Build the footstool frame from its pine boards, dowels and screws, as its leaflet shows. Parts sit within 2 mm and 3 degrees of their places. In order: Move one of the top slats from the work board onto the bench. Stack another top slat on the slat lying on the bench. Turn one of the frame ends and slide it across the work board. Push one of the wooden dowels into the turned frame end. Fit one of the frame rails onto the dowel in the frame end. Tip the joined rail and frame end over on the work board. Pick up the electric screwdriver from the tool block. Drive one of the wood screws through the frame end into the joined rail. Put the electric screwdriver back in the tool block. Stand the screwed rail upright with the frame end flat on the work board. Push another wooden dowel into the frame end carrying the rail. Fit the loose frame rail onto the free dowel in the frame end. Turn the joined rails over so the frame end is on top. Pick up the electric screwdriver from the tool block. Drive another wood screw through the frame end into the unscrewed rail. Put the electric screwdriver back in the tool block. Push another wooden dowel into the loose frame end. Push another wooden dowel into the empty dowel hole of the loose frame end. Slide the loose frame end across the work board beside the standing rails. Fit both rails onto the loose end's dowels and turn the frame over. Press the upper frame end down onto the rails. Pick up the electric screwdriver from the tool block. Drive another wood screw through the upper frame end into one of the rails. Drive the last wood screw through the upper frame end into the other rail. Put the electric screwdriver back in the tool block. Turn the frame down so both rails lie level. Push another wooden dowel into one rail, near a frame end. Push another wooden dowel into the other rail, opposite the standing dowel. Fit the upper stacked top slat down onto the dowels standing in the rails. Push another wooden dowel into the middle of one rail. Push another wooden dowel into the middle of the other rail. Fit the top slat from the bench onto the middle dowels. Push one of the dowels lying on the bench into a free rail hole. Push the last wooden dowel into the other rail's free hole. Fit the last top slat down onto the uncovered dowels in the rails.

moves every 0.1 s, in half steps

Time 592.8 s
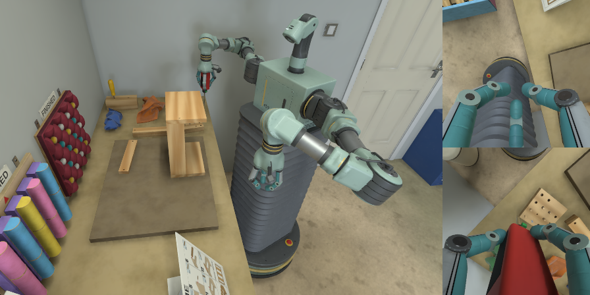C539 R490664593500600500409500458037t500477645i527514646m476514646e546621634 L543653393500600500407500463018t500517646i515491647m485492647e602612360

B514513427
B513512436
B510510448
B507507462
B504504477
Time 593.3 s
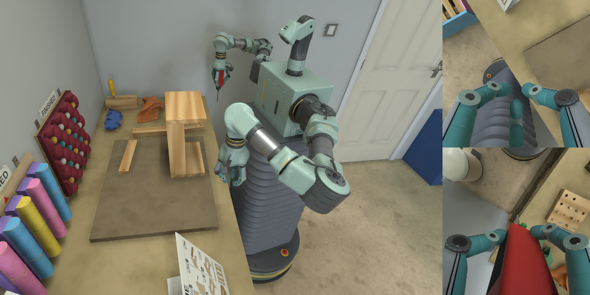C539 R509664604500600500403500478037t500477645i527514646m476514646e572621632 L519653397500600500401500483018t500517646i515491647m485492647e570612352

hold
Rt501532480i453478462
hold
hold
hold
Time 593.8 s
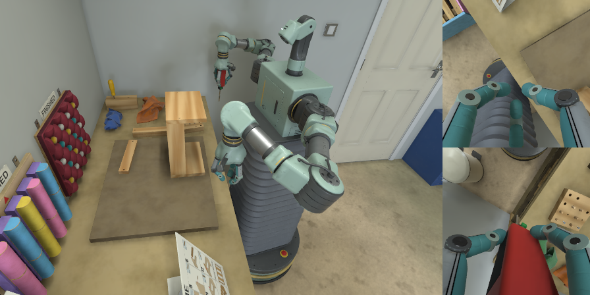C539 R510665605500600500402500479037t500477645i527514646m476514646e573621632 L517652398500600500401500484018t500517646i515491647m485492647e567612352

hold
hold
hold
hold
R488494494500492500500
R468492485500482500500
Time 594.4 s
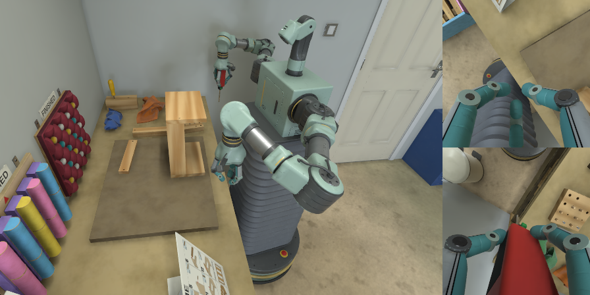C539 R510664605500600500402500479037t500477645i527514646m476514646e573621632 L517652398500600500401500484018t500517646i515491647m485492647e567612352

R434488470500468500500
R405486460500462500500
R381488451500456500500
R366490445500454500500
R361496441500450500500
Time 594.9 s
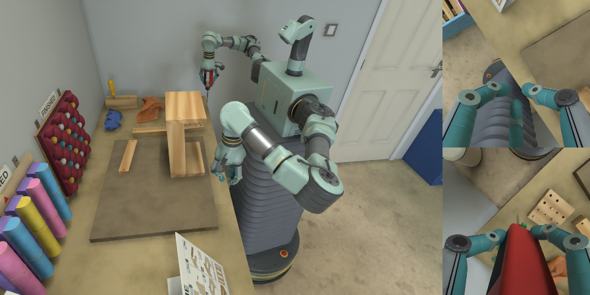C539 R489663597501600500412501452037t500477645i527514646m476514646e547617633 L517652398500600500401500484018t500517646i515491647m485492647e567612352

R362504440501450502500
R367516443501452502500
R378526448501456502500
R404540458500462500500t501531481i453477461
R431550470501470502500
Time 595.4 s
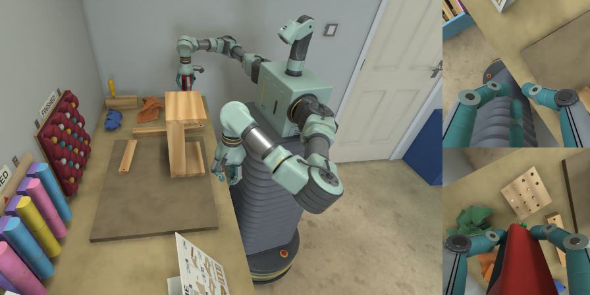C539 R460668584502600500435501424037t500477645i527514646m476514646e517618624 L517652398500600500401500484018t500517646i515491647m485492647e567612352

R465552484500480503500
R488544494500488503500
R502526499
hold
hold
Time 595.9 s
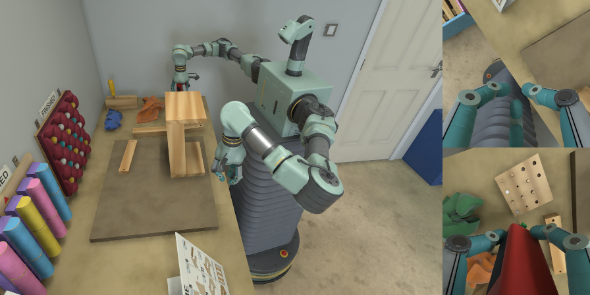C539 R455677583501600500443501418037t500477645i527514646m476514646e513620622 L517652398500600500401500484018t500517646i515491647m485492647e568612352

hold
R505496509
R510498520
R513498530
R516498533
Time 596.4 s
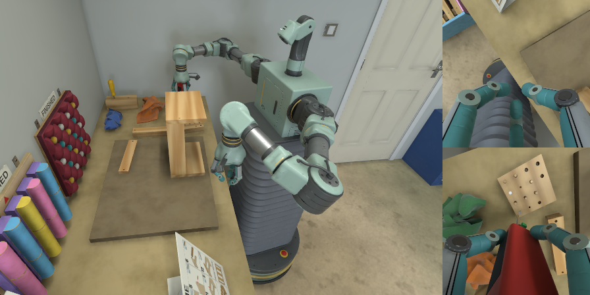C539 R456678585501600500443501418037t500477645i527514646m476514646e515620623 L517652398500600500401500484018t500517646i515491647m485492647e567612352

R515498532
R515498532
R513496530502500499500
R513496530
R513496530
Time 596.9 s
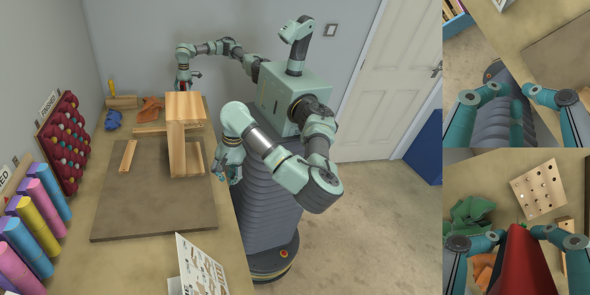C539 R458678593501600501443501418037t500477645i527514646m476514646e520619625 L517652398500600500401500484018t500517646i515491647m485492647e567612352

R516496531
R516496531t501531482i452478460
R516496531
R513496530
R513496530
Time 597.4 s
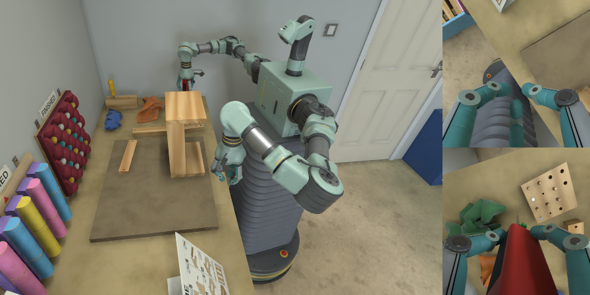C539 R461679600501600501443502418037t500477645i526514646m476514646e525617627 L517652398500600500401500484018t500517646i515491647m485492647e567612352

R515496532
R515496532
R515496532
R513496530e512504506
R513498530502500499500e509504505
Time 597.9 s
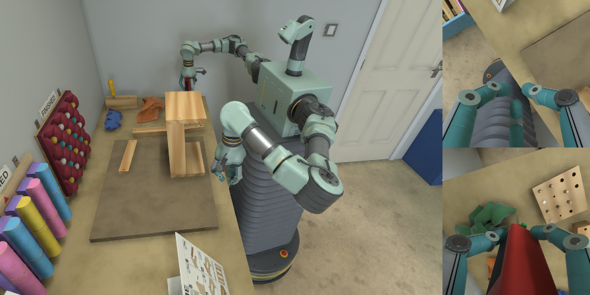C539 R463679606502600501443502418037t500477645i526514646m476513646e529616629 L517652398500600500401500484018t500517646i515491647m485492647e567612352

R513498530e509504505
R513496530e511500504
R514498527
R511504517
R509508508
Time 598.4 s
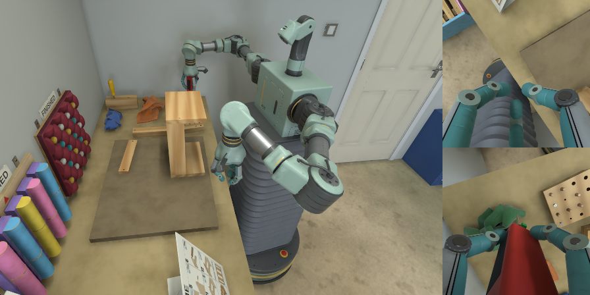C539 R466680614502600501442502418037t500477645i526514646m476513646e533617630 L517652398500600500401500484018t500517646i515491647m485492647e567612352

R503510500
R502510499
R502506499
hold
hold
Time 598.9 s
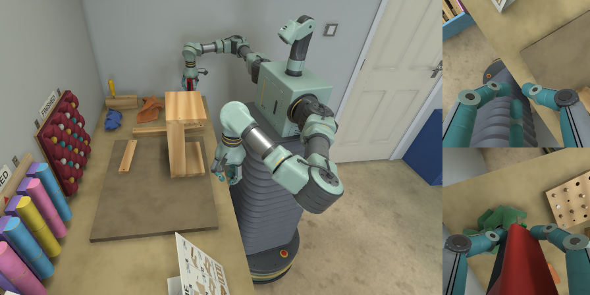C539 R466683614502600501443502418037t500477645i526514646m476513646e533617630 L517652398500600500401500484018t500517646i515491647m485492647e567612352

hold
hold
R503494498
Rt501530482i452477459
R505494496
hold
R503494498
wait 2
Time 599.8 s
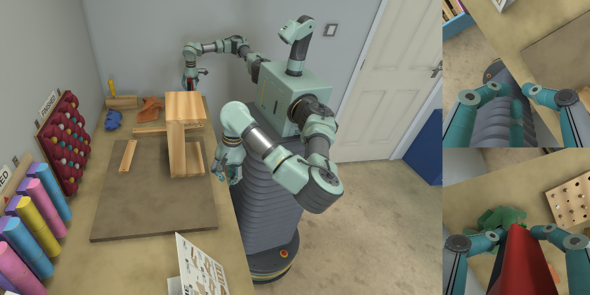C539 R466683614502600501443502418037t500477645i526514646m476513646e533617630 L517652398500600500401500484018t500517646i515491647m485492647e567612352

R501490494
R500484490
R496480478
R491480466
R485482448
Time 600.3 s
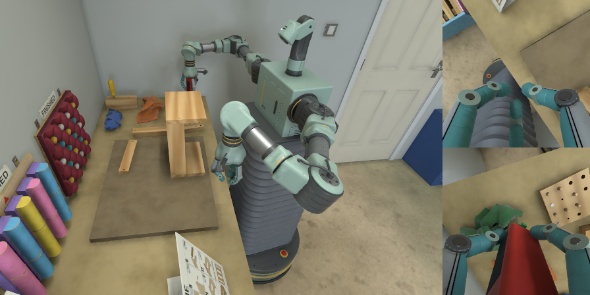C539 R464680610502600501442502418037t500477645i526514646m476513646e531617630 L517652398500600500401500484018t500517646i515491647m485492647e567612352

R478484433
R472488418
R470492412
R470496412t501530483i451477458m546480463
R475498418
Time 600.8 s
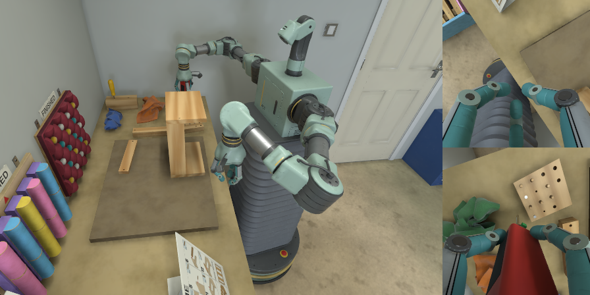C539 R458679594502600502442503418037t500477645i526514646m476513646e520619625 L517652398500600500401500484018t500517646i515491647m485492647e567612352

R480500432
R485502448
R490504465
R496506478497500500500
R499506488
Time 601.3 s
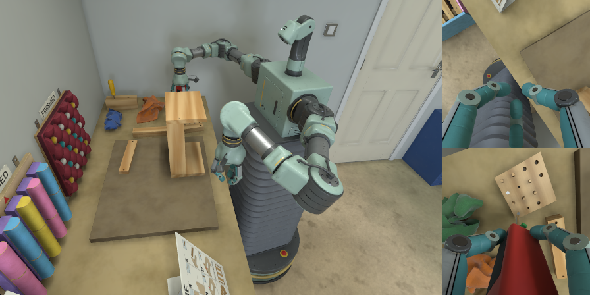C539 R454681583503600501442502418037t500477645i526514646m476514646e512620621 L517652398500600500401500484018t500517646i515491647m485492647e567612352

R502504496
R503502498
R503500498
hold
R502496499501500502500
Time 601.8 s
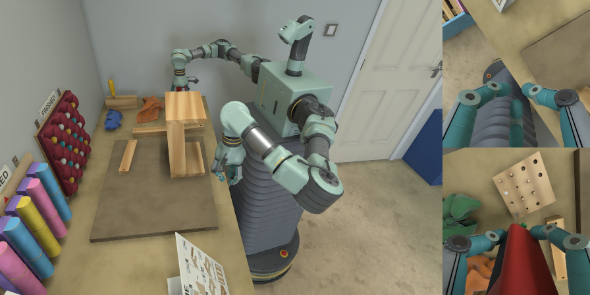C539 R454683582503600500443502418037t500477645i526514646m476514646e512621621 L517652398500600500401500484018t500517646i515491647m485492647e567612352

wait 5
R503496500t501529483i452478459
hold
hold
hold
hold
R504496499
R503498498
R503502498
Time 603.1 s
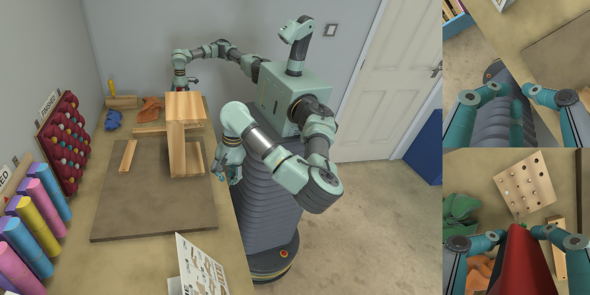C539 R454683583502600501442502418037t500477645i526514646m476514646e512621621 L517652398500600500401500484018t500517646i515491647m485492647e567612352

R503504498
R504506499
R504506499
R503510500
Rt501529484
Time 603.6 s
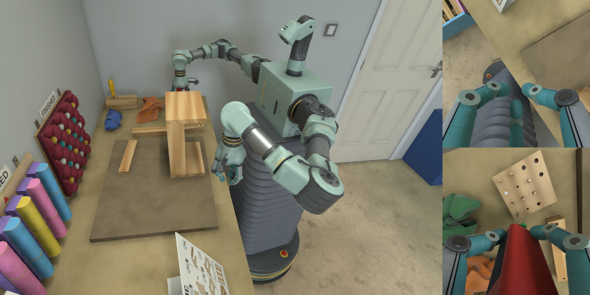C539 R454684582502600501442502418037t500477645i526514645m476513646e512621621 L518652398500600500401500484018t500517646i515491647m485492647e567612352

hold
Rt501529484i452479461
hold
hold
R503498500
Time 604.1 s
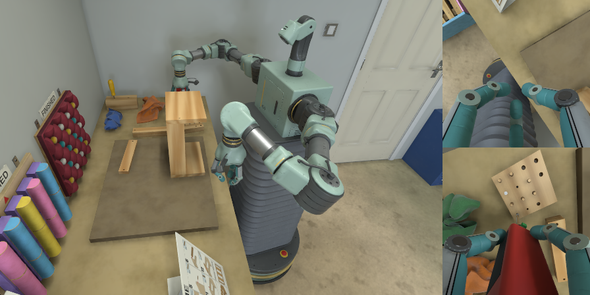C539 R454684582502600501442502418037t500477645i526514645m476514646e512621621 L517652398500600500401500484018t500517646i515491647m485492647e567612352

R503490500
R503484500t501529484i452478460
R503478500
R503472500
R503470498t501529484i452478459
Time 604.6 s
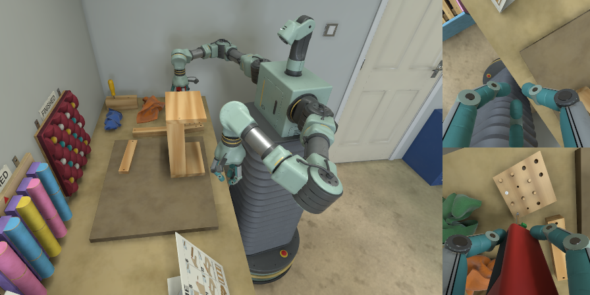C539 R454682583502600501442502418037t500477645i526514645m476514646e512621621 L517652398500600500401500484018t500517646i515491647m485492647e567612352

R503466498t501529484
R503466498t501529484
R502466499t501529484
R502466499t501529484
R502470499t501529484
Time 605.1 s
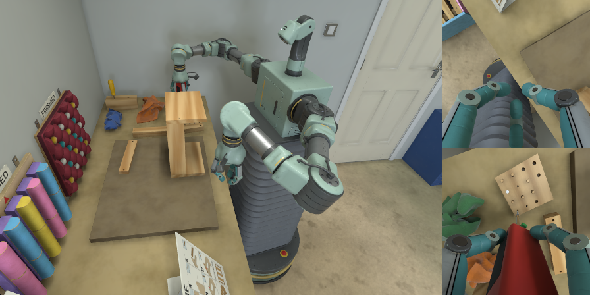C539 R454676583502600501443502418037t500477645i526514645m476514646e512620621 L517652398500600500401500484018t500517646i515491647m485492647e567612352

R504474499t501529484
Rt501529484
Rt501529484
Rt501529484
Rt501529484
Rt501529484
R502492499499500498500t501529484
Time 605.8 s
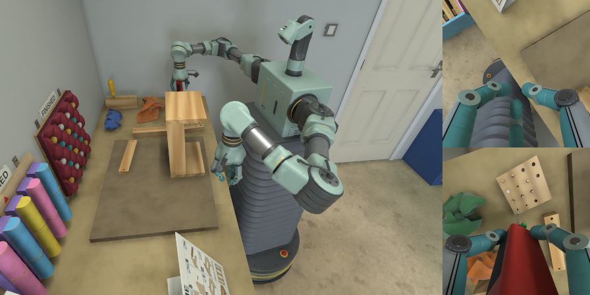C539 R454673583502600501442502418037t500477645i526514645m476514646e512619621 L517652398500600500401500484018t500517646i515491647m485492647e567612352

R498476494498502491500t501529484
R493452488494502482500t501529484e460486475 Le498500501
R488420474491502472500t501529484
R483392462487502464500t501529484m546481463
R484370449487504460500t501529484i452478460
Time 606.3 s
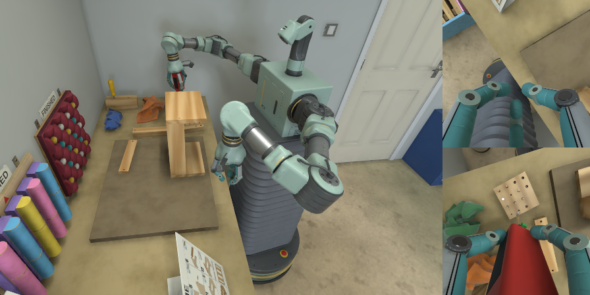C539 R453662579517598496442506419037t500477645i526514645m476514646e503616616 L517652398500600500401500484018t500517646i515491647m485492647e567612352

R485358441487504460500t501529484
R490354432489504466500t501528484e433390417
R494354426491502472500t501528484e453368413
R500354422494502482500t501528484e470360412
R503356419496502488500t501528484e482362405
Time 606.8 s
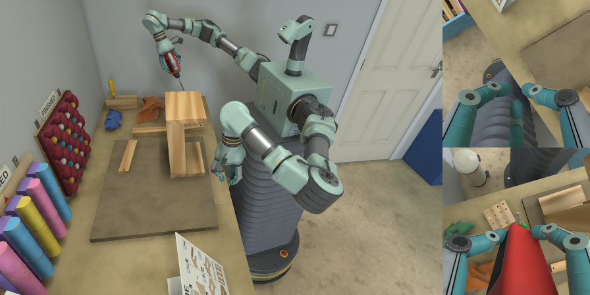C539 R450629563542590486443514419037t500477645i526514645m476514646e491592599 L517652398500600500401500484018t500517646i515491647m485492647e568611352

R507360414t501528484e495374405
R510366409501500502500t501528484e501386403
R515372402504500512500t501528484e505404412
R520378396508498519500t501528484e512416417
R528386390509498528500t501528484e516428429
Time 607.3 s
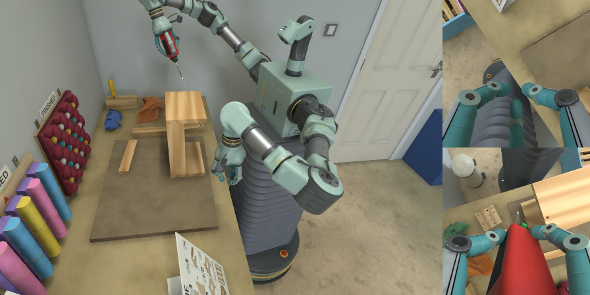C539 R452601542536592489442513420037t500477645i526514645m476514646e491568580 L517653398500600500401500484018t500517646i515491647m485492647e568612352

R532396384513496536500t501528484e517438434
R535422389513496543500t501528484i451478459e516452449
R534450400514496545500t501528484e511468461
R528486422512498539500t501528484e501492482
R521514446509498531500t501528484i452479460e488510494
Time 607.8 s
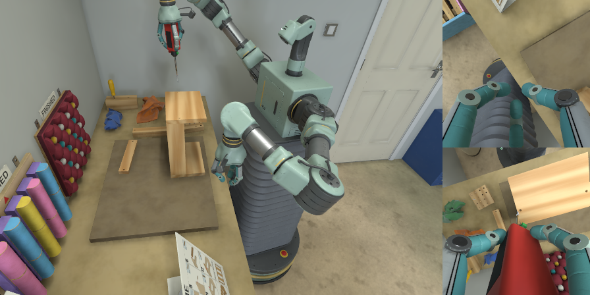C539 R458589520507600500442504419037t500477645i526514645m476514646e495558571 L518652397500600500401500484018t500517646i515491647m485492647e568611352

R512534473t501528484
R505540491501500507500t501528484
R504528502t501528484
R502512503498500501500t501528485
Rt501528485
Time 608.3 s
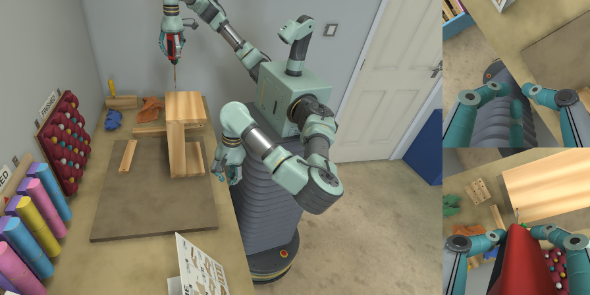C539 R458595518501600501442501419037t500477645i526514645m476514646e492563573 L517653398500600500401500484018t500517646i515491647m485492647e568611352

Rt501528485
Rt501528485
Rt501528484
Rt501528484
R502498503t501528484
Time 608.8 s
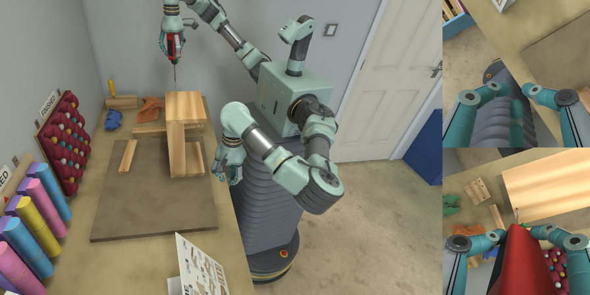C539 R458595517501600501442501418037t500477645i526514645m476514646e492563573 L517652397500600500401500484018t500517646i515491647m485492647e568611352

R504498505t501528485
R504498505t501528485
Rt501528485
Rt502528485
Rt502528484
Rt502528484
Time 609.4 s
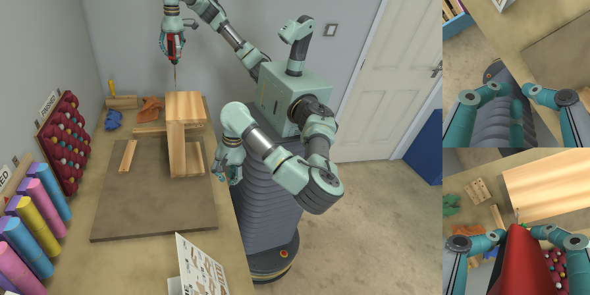C539 R458596518501600501442501418037t500477645i526514645m476514646e492563574 L517652398500600500401500484018t500517646i515491647m485492647e568611352

R503498500t502528484
R504502502t502528484
R507508502t502528485
R506510505t502528484
R505510504t502528484
R504510502t502528484
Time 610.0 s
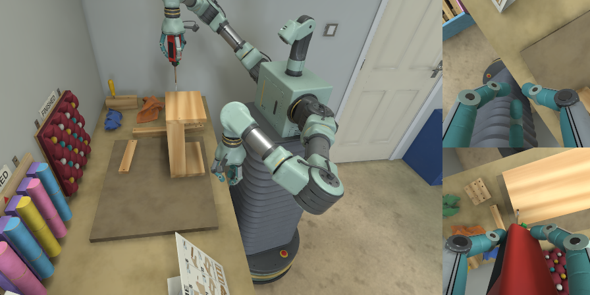C539 R459598518501600501442501418037t500477645i526514645m476514646e491565575 L517652398500600500401500484018t500517646i515491647m485492647e568611352

R504510502t502528485
R504510502t502528485
R504508502t502528485
R503508500t502528484
R503508500t502528484
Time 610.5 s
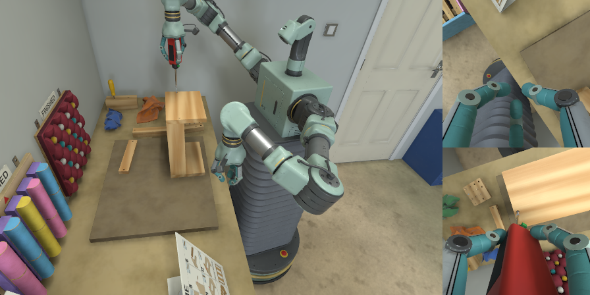C539 R459601518501600501442501418037t500477645i526514645m476514646e490567576 L517652398500600500401500484018t500517646i515491647m485492647e568611352

R503510500t502528484
R503510500t502528485
R504510502t502528485
R504508502t502528485
R504506502t502528484
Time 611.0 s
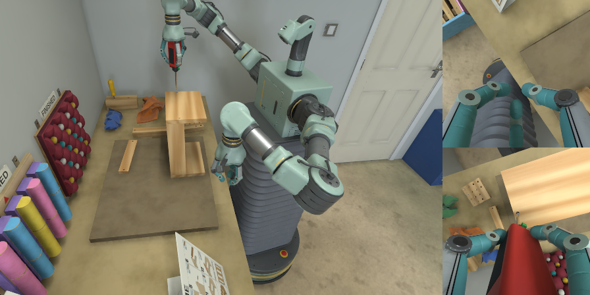C539 R459604518501600501442501418037t500477645i526514645m476514646e489569577 L517653398500600500401500484018t500517646i515491647m485492647e568611352

R503504500t502528485
Rt502528485
Rt502528484
Rt502528484
Rt502527484
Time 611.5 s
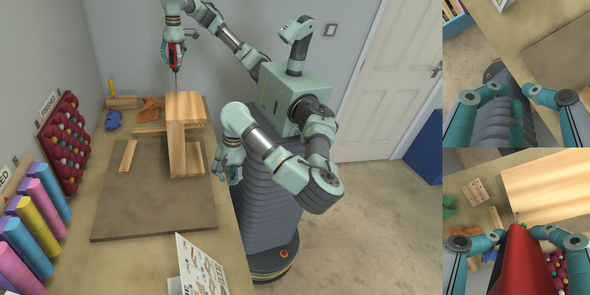C539 R459604518501600501442501418037t500477645i526514645m476514646e489569577 L517652398500600500401500484018t500517646i515491647m485492647e568611352

Rt502527485
R502502503t502527485
R502508503t502527485
R502512503t502527485
R501516502t502527485
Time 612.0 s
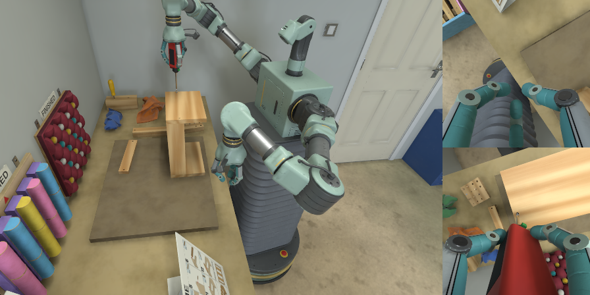C539 R459605518501600500442500418037t500477645i526514645m476514646e489569577 L518652397500600500401500484018t500517646i515491647m485492647e568611352

R500518503t502527485i452479461
R500520503t502527485
R498522504t500534477i456476466m543475464
hold
hold
